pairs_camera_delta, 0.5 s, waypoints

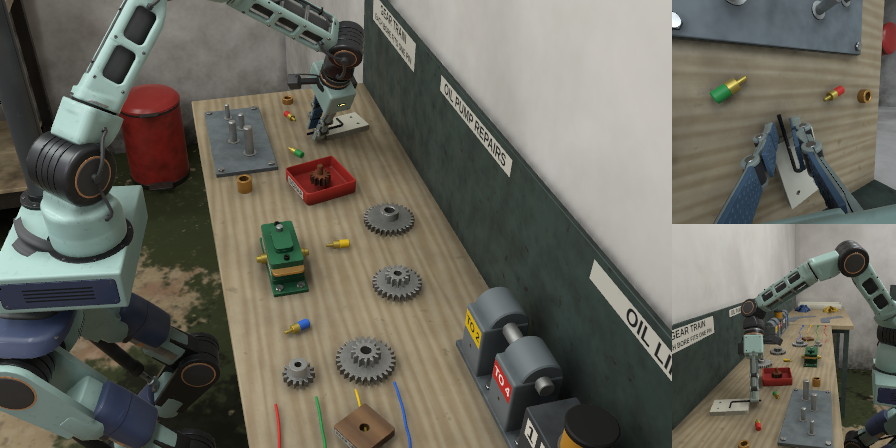R -43 -215 1601, -22 44 87, -40 -86 33, 20. Base. Camera 814, 0 -80 -60

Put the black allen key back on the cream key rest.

position x=-3 y=-43 z=-28 rotation rx=-18.3 ry=+5.7 rz=-7.5 | base forward=+0 left=+0 turn_left=+0.0
